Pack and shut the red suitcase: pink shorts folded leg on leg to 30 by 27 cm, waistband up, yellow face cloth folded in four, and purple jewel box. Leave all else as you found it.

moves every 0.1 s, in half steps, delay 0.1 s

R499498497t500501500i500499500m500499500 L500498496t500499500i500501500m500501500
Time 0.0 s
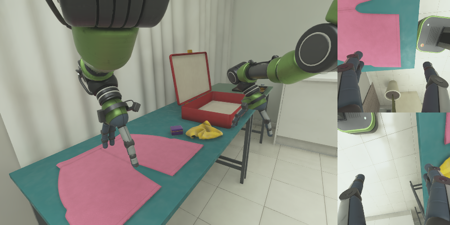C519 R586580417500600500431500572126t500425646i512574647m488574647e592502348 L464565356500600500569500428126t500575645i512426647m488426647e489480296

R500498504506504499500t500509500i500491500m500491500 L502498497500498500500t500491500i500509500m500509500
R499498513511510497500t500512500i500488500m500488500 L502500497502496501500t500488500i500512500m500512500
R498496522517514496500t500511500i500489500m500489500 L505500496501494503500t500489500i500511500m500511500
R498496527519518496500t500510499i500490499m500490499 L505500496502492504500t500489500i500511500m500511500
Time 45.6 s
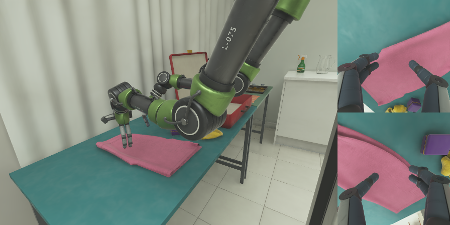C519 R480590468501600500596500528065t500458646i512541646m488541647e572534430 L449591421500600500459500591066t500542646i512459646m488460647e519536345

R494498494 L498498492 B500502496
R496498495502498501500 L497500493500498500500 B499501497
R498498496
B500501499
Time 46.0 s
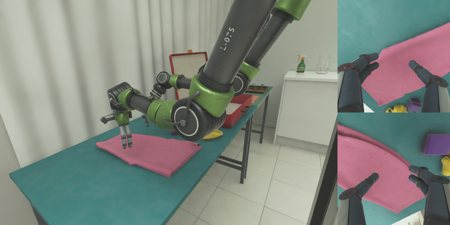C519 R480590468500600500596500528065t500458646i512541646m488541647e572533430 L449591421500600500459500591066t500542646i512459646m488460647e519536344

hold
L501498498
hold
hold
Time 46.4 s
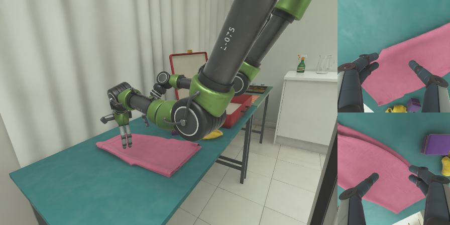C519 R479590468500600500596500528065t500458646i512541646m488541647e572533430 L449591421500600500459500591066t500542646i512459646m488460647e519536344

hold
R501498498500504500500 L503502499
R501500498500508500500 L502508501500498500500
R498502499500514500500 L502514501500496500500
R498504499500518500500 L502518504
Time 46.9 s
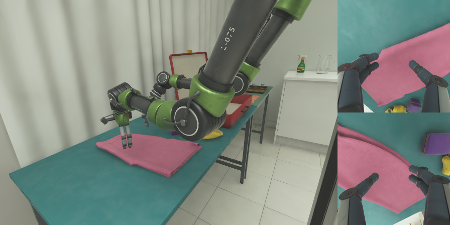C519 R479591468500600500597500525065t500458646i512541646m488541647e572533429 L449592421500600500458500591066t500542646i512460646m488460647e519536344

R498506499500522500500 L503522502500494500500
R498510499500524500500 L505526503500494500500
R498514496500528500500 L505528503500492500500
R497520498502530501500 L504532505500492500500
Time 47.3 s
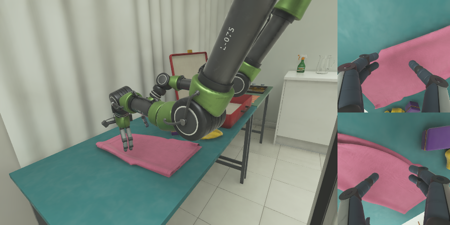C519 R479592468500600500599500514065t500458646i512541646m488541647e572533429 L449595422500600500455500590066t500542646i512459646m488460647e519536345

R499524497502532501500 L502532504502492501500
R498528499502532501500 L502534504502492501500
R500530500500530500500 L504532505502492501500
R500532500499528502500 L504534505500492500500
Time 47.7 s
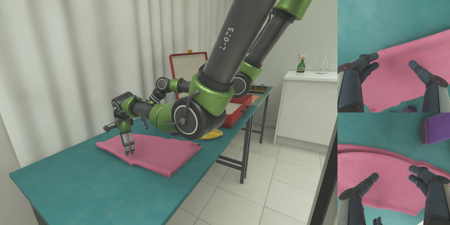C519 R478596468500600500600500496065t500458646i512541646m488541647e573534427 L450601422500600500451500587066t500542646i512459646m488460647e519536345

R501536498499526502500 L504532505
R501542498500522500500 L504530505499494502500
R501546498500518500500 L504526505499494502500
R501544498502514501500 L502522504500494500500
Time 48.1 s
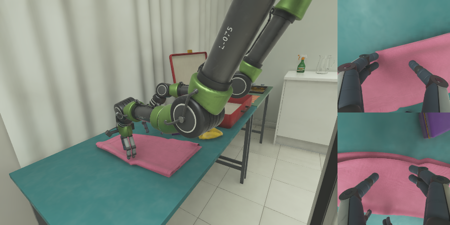C519 R478603468500600500598500481065t500458646i512541646m488541647e572534427 L450606423500600500448500586066t500542646i512459646m488460647e518535346

R501540498502512501500 L501518503
R503532499502510501500 L502514501500496500500
R503520499 L503508499
hold
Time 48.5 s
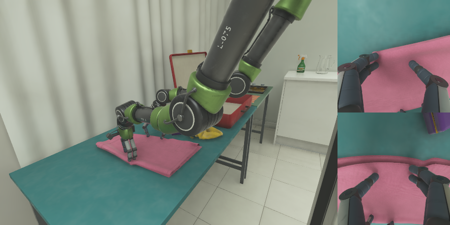C519 R478609468500600500597500475065t500458646i512541646m488541647e571534426 L450610424500600500446500584066t500542646i512459646m488460647e518535348

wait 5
L502498501
R502500501
hold
hold
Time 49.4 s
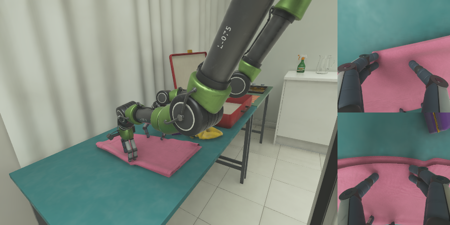C519 R478610468500600500597500474065t500458646i512541646m488541647e571534427 L450610424500600500446500584066t500542646i512459646m488460647e518535348

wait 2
L501500498
R501502498 L501502498
R501506498 L501506498
R501508498 L503508499
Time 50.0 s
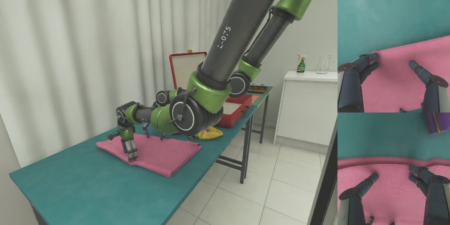C519 R478611468500600500597500474065t500458646i512541646m488541647e571534427 L450610424500600500446500584066t500542646i512459646m488459647e518535348

R501508498 L503508499
R503508499 L503506499
R503508499 L501506498
R503508499
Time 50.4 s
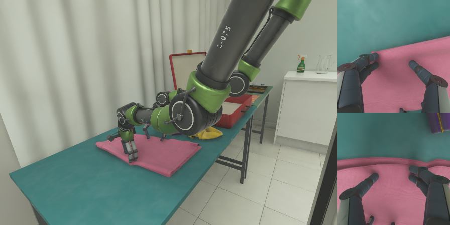C519 R478612468500600500597500474065t500458646i512541646m488541647e570533427 L450612424500600500446500584066t500542646i512459646m488459647e517534348

L501504498
hold
L501504498m500499500
L501506498i500499501
hold
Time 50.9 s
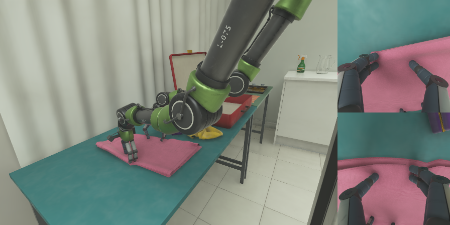C519 R478612468500600500597500474066t500458646i512541646m488541646e570533427 L450612424500600500446500584066t500542646i512459646m488459647e517534349

Lt500499499
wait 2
Rm500501500
hold
Rt500504500i500496500m500496500 Lt500495500i500504500m500504500
R504506498t500505500i500495500m500495500 Li500505500m500505500
Lt500495501
Rt500505500i500495500m500495500 Lt500495501i500505500m500505500
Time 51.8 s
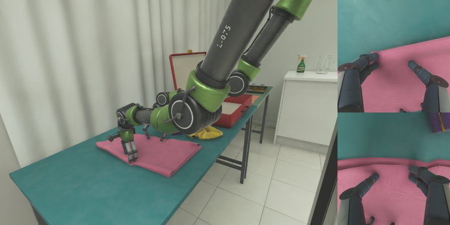C519 R478612468500600500597500474062t500460646i512539646m488540646e570533427 L450612424500600500446500584062t500539645i512460647m488460647e517534349

Rt500505500i500495500m500495500 Lt500495500i500505500m500505500
Rt500505500i500495500 Lt500495500i500505500m500505500
Rt500505500i500495500m500495501 Lt500495500i500505500m500505500
Rt500505500i500495500 L504506498t500495500i500505500m500505500
Rt500505500i500495500m500495500 Lt500495500i500505500m500505500
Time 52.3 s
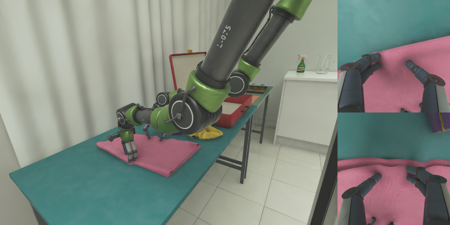C519 R478612468500600500597500474053t500465646i512534646m488535646e570533427 L450612424500600500446500584052t500534646i512465646m488465647e517534349

Rt500505500i500495500m500495500 Lt500495500i500505500m500505500
Rt500505500i500495500m500495500 Lt500495500i500505500m500505500
Rt500506500i500495500m500495500 Lt500495500m500505500
Ri500495500m500495500 Lt500494500i500505500m500505500
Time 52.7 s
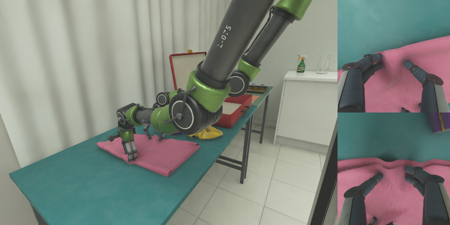C519 R478612468500600500597500474045t500469646i512530647m488532646e570533427 L450612425500600500446500584045t500531646i512468646m488469647e517534349

Rt500506500i500495500 Lm500505500
Rt500506499i500495500m500495500 Lt500494500i500505501m500505500
Rt500506499i500495500 Lt500494500m500505500
Rt500506499i500495500m500496500 Lt500494499i500505500m500505500
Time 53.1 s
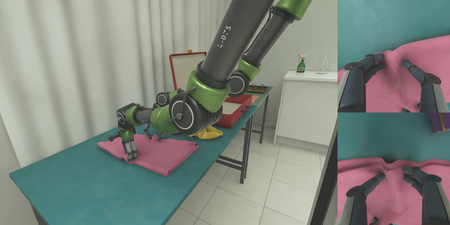C519 R478612468499600500597501474037t500473646i512526647m488528646e570533427 L450612425500600500446500584038t500527646i512472647m488473647e517534349

Rt500505500i500495500m500496500 Lt500493500i500506500m500506500
Rt500505500i500495500m500496500 L502506497m500506500
Rt500505500i500495500m500496500 Lt500494500i500505500m500506500
Rt500505500i500495500m500496501 Lt500493499i500505500m500506500
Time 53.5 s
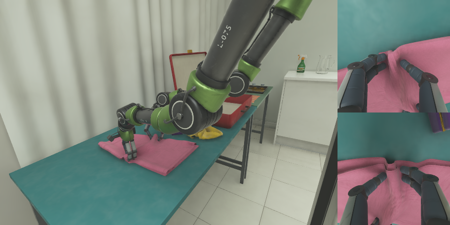C519 R478612468499600500597501474029t500477646i512521647m488524646e570533427 L450612425500600500446500584028t500522646i512476647m488478647e517534349

Rt500505500i500495500m500496501 Lt500493499i500505500m500506500
Rt500506500i500495500m500496501 Lt500493499i500505500m500506499
Rt500506500i500495500m500495500 Lt500494499i500505500m500507499
Rt500506500i500494500m500494500 Lt500494499i500505500m500507499
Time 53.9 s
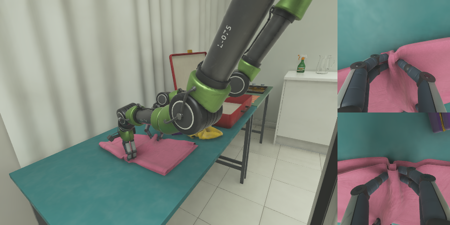C519 R478612468499600500597501474020t500481646i512517647m488520647e570533427 L450612425500600500446500584018t500517646i512481647m488482647e517534349

Rt500507500i500494500m500494500 Lt500494500i500505500
Rt500502499i500494500m500495500 Lt500499500i500505500m500506500
Ri500494500m500494500 Li500505500m500506500
Ri500493499m500494499 Lt500500499i500506499m500506499
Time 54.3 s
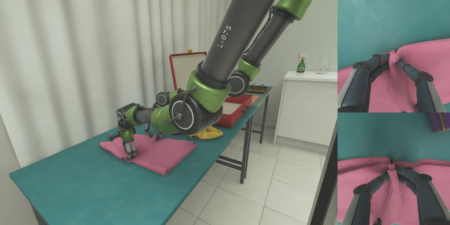C519 R478612468499600500597501474013t500484646i512512647m488515647e570533427 L450612425500600500446500584013t500515646i512484647m488486647e517534349

Ri500493499m500494499 Li500506499m500507499
Rt500501500i500493500m500494500 Li500506499m500507499
L499506497m500507499
Ri500493499m500494500 Li500505500m500502499
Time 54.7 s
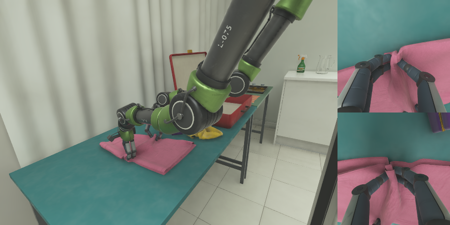C519 R478612468499600500597501474010t500482646i512507648m488511647e570533427 L451612424500600500446500584011t500517646i512488647m488489648e517534349

Ri500498498m500493499 Li500505500
R503506499m500493499 Lt500498499i500506499
Rt500508497i500493497m500494497 Lt500493498i500505498m500506498
Rt500521490i500483492m500485492 Lt500480491i500514493m500516493
Rt500531482i500474486m500477486 Lt500470483i500523488m500524488
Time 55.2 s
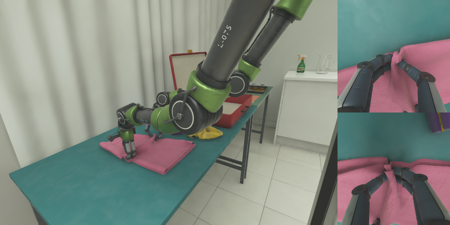C519 R478612468499600500597501474006t500482646i512505647m488507647e570533427 L450612424500600500446500584008t500516646i512491647m488491647e517534349

R503506499t500534480i500473484m500475485 Lt500468480i500525486m500525486
Lm500523487
Rt500532481 Lt500470482
hold
R504506500 L502506497
hold
hold
R504508498 L502508497
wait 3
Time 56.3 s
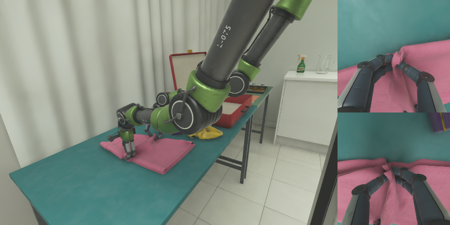C519 R478612468499600500597501474003t500484645i512503646m488506645e570533427 L450612425500600500446500584002t500513644i512492645m488494645e517534349

R506498499 L501498494
R506490499 L501490494
R506478499 L501478494
R506464499 L503464495500502500500
R506452499500498500500 L504454493
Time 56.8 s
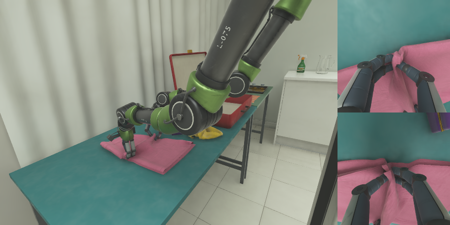C519 R478611468500600500597500474003t500484644i512503646m488505645e571534427 L450611425500600500446500584002t500513644i512492645m488495645e518535348

R506444499 L504446493
R506440499498498499500 L503442495500502500500
R504438500499498497500 L500440496
R504440500 L500442496
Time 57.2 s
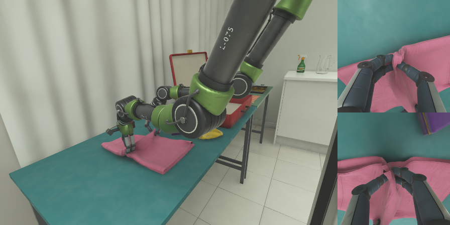C519 R478603467500600500597500475003t500484644i512503646m488505645e573535426 L451603424500600500447500584002t500513644i512493645m488495645e519536346

R503440499501498498500 L500442496500502500500
R504444498500498500500 L501446494
R506448499500498500500 L503450495499504502500
R506456499 L503458495
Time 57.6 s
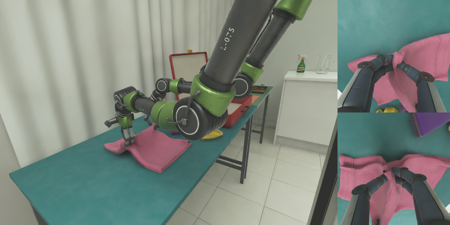C519 R479594467501600500597499476003t500484644i512503646m488505645e574535425 L451594424500600501447500585002t500513644i512493645m488495645e520536345

R504466500 L502466497
R502478501 L499478497
R502488501
hold
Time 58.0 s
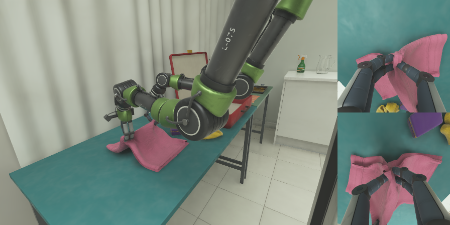C519 R479589467501600500597499477003t500484644i512503646m488505645e574535425 L451588423500600500449500586002t500513644i512493645m488495645e520536345

hold
hold
R502486501500498500500 L499488497
R502476501 L499478497
R502464501 L499466497500502500500
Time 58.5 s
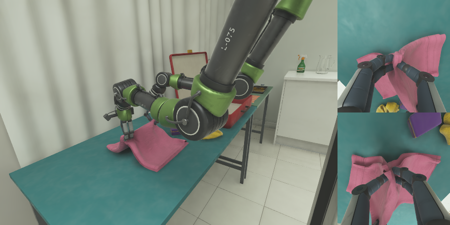C519 R479588467501600500597499477003t500484644i512503646m488505645e574535425 L451588423500600500449500586002t500513644i512493645m488495645e520536345

R504456500502498501500 L501458498
R504446500 L502450497
R506440499502498501500 L502444497500502500500
R507434497500496500500 L503436495
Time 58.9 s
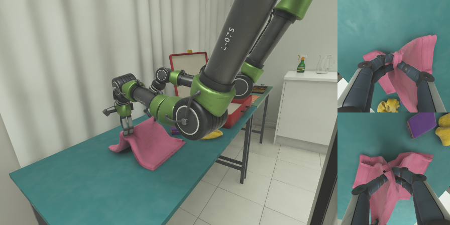C519 R479582467501600500598499478003t500484644i512503646m488505645e574535425 L451582423500600500449500586002t500513644i512493645m488495645e520536345

R508430495 L503432495498502499500
R510426495500496500500 L506428494498502499500
R511422493 L507424493500504500500
R512420491500496500500 L510420492500504500500
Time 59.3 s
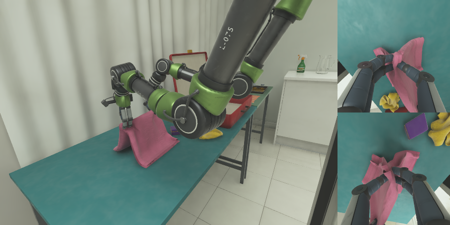C519 R480571466501600500598499480003t500484644i512503646m488505645e573535426 L452572423501600500450500587002t500513644i512493645m488495645e519535346

R514418490499496502500 L510418492499504502500
R516418489499494502500 L511418490499504502500
R518416490500494500500 L512418491500504500500
R520418487500494500500 L516420489500506500500
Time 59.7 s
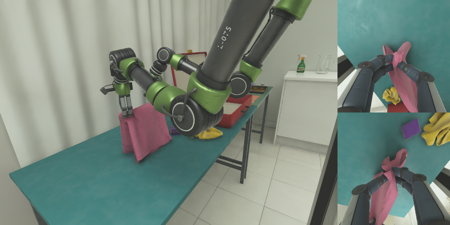C519 R482559465500600500598500482003t500484644i512503646m488505645e572534426 L453559422500600500452500588002t500513644i512493645m488495645e518535348

R521418485500494500500 L518422486498506499500
R526420481500492500500 L523424482498508499500
R530424479500492500500 L527424479500508500500
R535428474500492500500 L532428475500508500500
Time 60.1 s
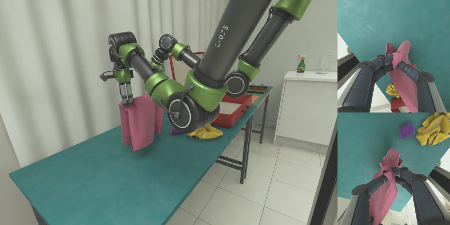C519 R485546463500600500599500486003t500484644i512503646m488505645e570533427 L456546420500600500455500589002t500513644i512493645m488495645e516533350

R537430474500492500500 L535430474500506500500
R539434472 L536434473500506500500
R539438472500494500500 L536438473500506500500t500471482
R537444474500494500500 L535444474498506499500
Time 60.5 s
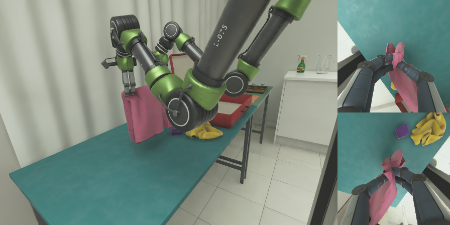C519 R491535459499600500599501490003t500484644i512503646m488505645e570533427 L461535416500600500459500591002t500513644i512493645m488495645e515533350

R536448476500494500500 L532450475498506499500
R534454476498494499500 L531454477498506499500
R531460477 L528460477
R526466481498496499500 L526466481500504500500
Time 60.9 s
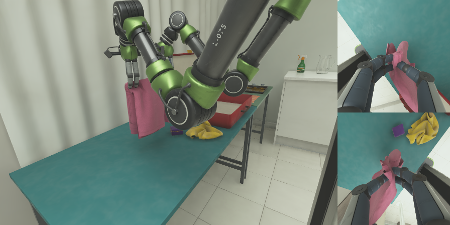C519 R497525454499600500600501493003t500484644i512504646m488505645e569532427 L467526412500600500463500593002t500513644i512493645m488495645e515532352

R522472483500496500500 L522474483
L515482488
R509490494
hold
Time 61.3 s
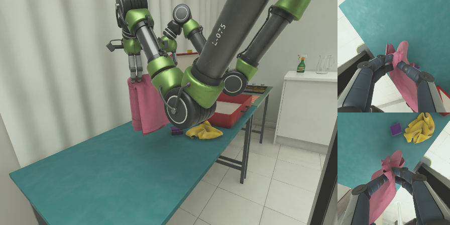C519 R500522452499600500600501495003t500484644i512504646m488505645e568532427 L470522410500600500464500593002t500513644i512493645m488495645e514532352

R503498499
hold
hold
hold
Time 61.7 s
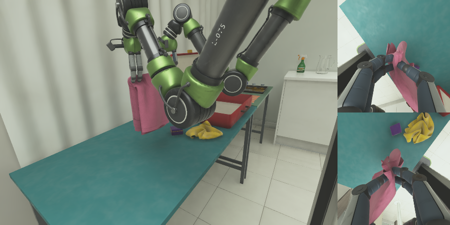C519 R500521452500600500600500495003t500484644i512504646m488505645e568532427 L470522409500600500464500593002t500513644i512493645m488495645e514532352

hold
hold
hold
hold
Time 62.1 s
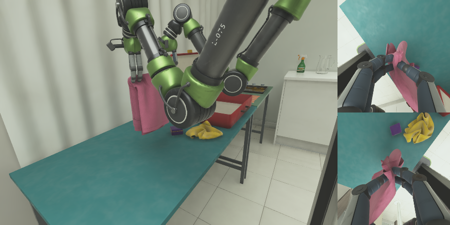C519 R500521452500600500600500495003t500484644i512504646m488505645e568532427 L470522409500600500464500593002t500513644i512493645m488495645e514532352

hold
hold
hold
hold
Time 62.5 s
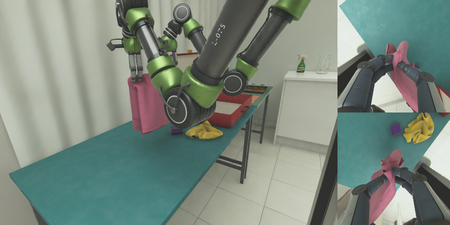C519 R500521452500600500600500495003t500484644i512504646m488505645e568532427 L470522409500600500464500593002t500513644i512493645m488495645e514532352

hold
hold
hold
hold
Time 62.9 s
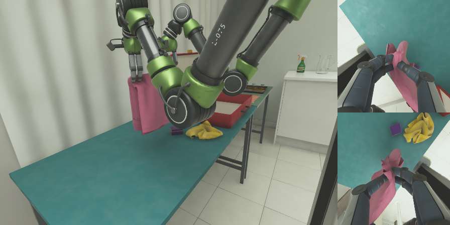C519 R500521452500600500600500495003t500484644i512504646m488505645e568532427 L470522409500600500464500593002t500513644i512493645m488495645e514532352

hold
hold
hold
hold
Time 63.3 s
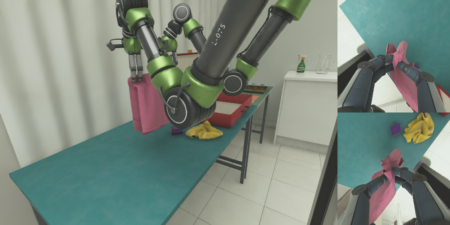C519 R500521452500600500600500495003t500484644i512504646m488505645e568532427 L470522409500600500464500593002t500513644i512493645m488495645e514532352

hold
hold
hold
hold
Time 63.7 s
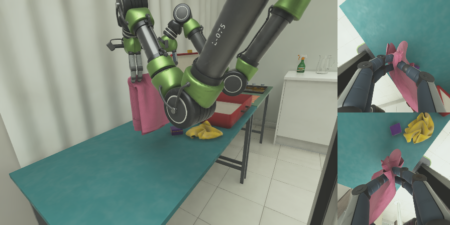C519 R500521452500600500600500495003t500484644i512504646m488505645e568532427 L470522409500600500464500593002t500513644i512493645m488495645e514532352

hold
B500497500
B500492500
B500486500
R505498503500500500500 B500480500
R507498504 B500474500
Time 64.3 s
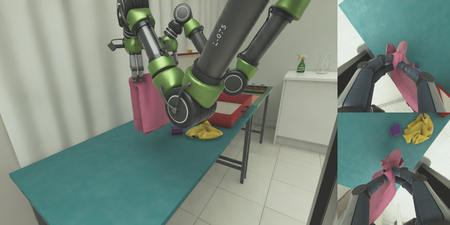C519 R501521453500600500600500495003t500484644i512504646m488505645e570532430 L471522411500600500464500593002t500513644i512493645m488495645e516532354

B500469500
B500464500
B500458500
B499453500
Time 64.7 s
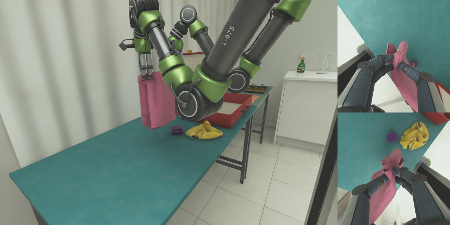C519 R509521464500600500600500495003t500484644i512504646m488505645e577532439 L479522422500600500464500593002t500513644i512493645m488495645e523532364

B499449500
B500445500
B500441500
B500437500
